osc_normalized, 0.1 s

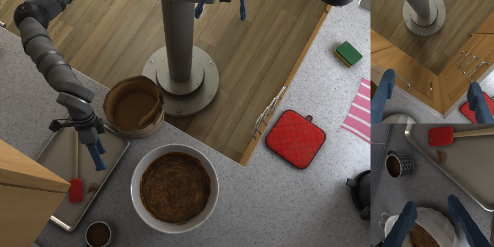R 748 -169 1096, 51 14 -85, -79 -31 -52, 55. L 296 168 1265, 0 0 -100, -5 100 0, 124. Camera 883 115 2120, -26 -2 -97, -10 100 0

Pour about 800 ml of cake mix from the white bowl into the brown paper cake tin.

[0.034, 0.100, 0.009, -0.147, -0.097, 0.227, 0.11, 0.000, 0.000, 0.000, 0.000, 0.000, 0.000, -1.00]
